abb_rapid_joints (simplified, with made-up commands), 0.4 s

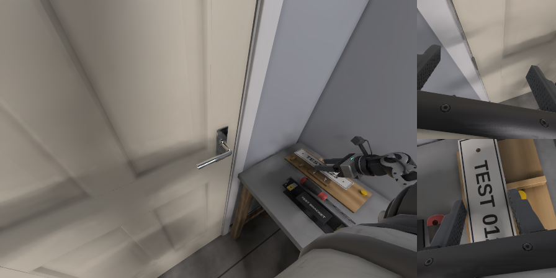R joints -36 44 48 74 -86 57 -64, 277 -641 866, 70 5 -72, 8 -100 0, 55. L joints 97 134 -44 121 -51 79 -29, 221 445 1326, 83 -14 -54, -34 -90 -28, 110. Torso joints 485. Base. Head -26 41. Camera 116 -37 1366, 68 -33 -66, -44 -90 0
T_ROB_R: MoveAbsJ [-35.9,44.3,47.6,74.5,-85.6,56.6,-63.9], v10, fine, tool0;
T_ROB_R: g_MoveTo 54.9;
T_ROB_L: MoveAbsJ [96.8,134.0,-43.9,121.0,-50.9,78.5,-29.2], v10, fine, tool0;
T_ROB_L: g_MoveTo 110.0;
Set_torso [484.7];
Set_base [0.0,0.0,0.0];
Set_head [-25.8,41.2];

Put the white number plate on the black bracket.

T_ROB_R: MoveAbsJ [-50.5,30.5,54.3,102.8,-92.0,54.3,-51.2], v300, fine, tool0;
T_ROB_R: g_MoveTo 44.9;
T_ROB_L: MoveAbsJ [96.7,134.0,-43.9,120.9,-50.9,78.6,-29.2], v10, fine, tool0;
Set_head [-25.7,41.2];
